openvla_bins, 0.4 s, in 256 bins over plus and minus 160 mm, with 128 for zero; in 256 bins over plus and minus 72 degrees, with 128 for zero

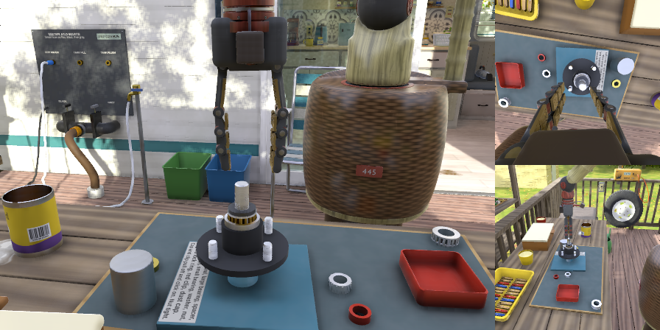R 4 -15 554, 2 94 33, -100 2 -1, 56. Camera 400, -1 -94 -34

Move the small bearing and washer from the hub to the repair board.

119 161 140 128 136 131 108
